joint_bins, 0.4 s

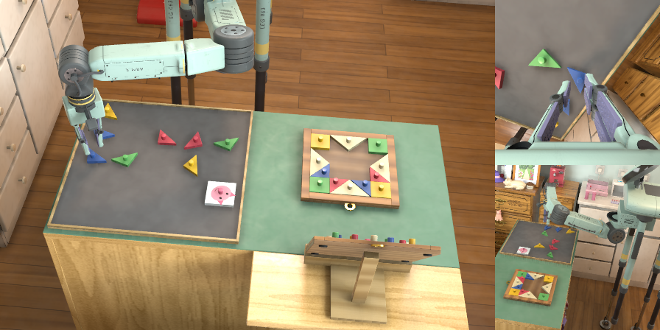R joints -22 106 87 98 74 91 -106, 677 -245 813, 0 1 -100, 49 -87 -1, 24. Torso joints 524. Base. Camera 1782 208 2022, -66 -4 -75, -9 100 3

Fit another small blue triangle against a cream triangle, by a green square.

131 125 132 128 132 124 126 51 128 128 128 128
